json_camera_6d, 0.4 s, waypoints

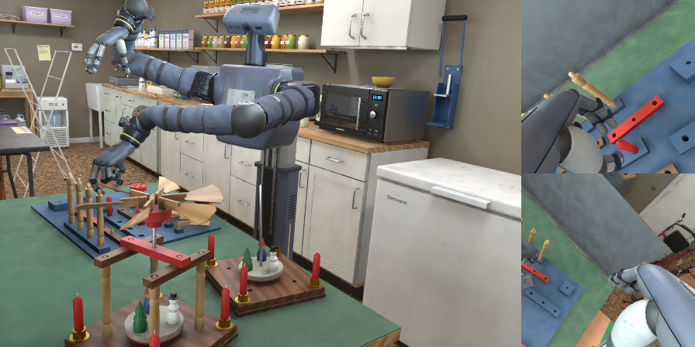R -463 -319 1392, -5 97 24, -66 15 -74, 96, tips 15 -12 123, 21 106 124, 4 106 125, -13 107 122, -28 104 102. L -420 41 1246, -6 97 24, 75 -12 65, 30, tips 14 -25 124, 24 -69 125, 6 -69 125, -10 -40 66, -21 -39 60. Base. Camera 466, 5 -97 -24
{"right": {"position": [-0.463, -0.319, 1.392], "rotation": [0.753, 0.199, -0.627, -0.656, 0.150, -0.740], "gripper": 0.096, "thumb": [0.015, -0.012, 0.123], "index": [0.021, 0.106, 0.124], "middle": [0.004, 0.106, 0.125], "ring": [-0.013, 0.107, 0.122], "little": [-0.028, 0.104, 0.102]}, "left": {"position": [-0.420, 0.041, 1.246], "rotation": [-0.662, -0.218, 0.717, 0.748, -0.119, 0.653], "gripper": 0.030, "thumb": [0.014, -0.025, 0.124], "index": [0.024, -0.069, 0.125], "middle": [0.006, -0.069, 0.125], "ring": [-0.010, -0.040, 0.066], "little": [-0.021, -0.039, 0.060]}, "base": [0.000, 0.000, 0.000]}

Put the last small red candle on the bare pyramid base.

{"right": {"position": [-0.463, -0.319, 1.392], "rotation": [0.753, 0.199, -0.627, -0.656, 0.150, -0.740], "gripper": 0.096, "thumb": [0.015, -0.012, 0.123], "index": [0.021, 0.106, 0.124], "middle": [0.004, 0.106, 0.125], "ring": [-0.013, 0.107, 0.122], "little": [-0.028, 0.104, 0.102]}, "left": {"position": [-0.422, 0.063, 1.252], "rotation": [-0.663, -0.219, 0.716, 0.747, -0.120, 0.654], "gripper": 0.030, "thumb": [0.015, -0.024, 0.124], "index": [0.024, -0.070, 0.125], "middle": [0.006, -0.069, 0.125], "ring": [-0.010, -0.040, 0.066], "little": [-0.021, -0.039, 0.059]}, "base": [0.000, 0.000, 0.000]}
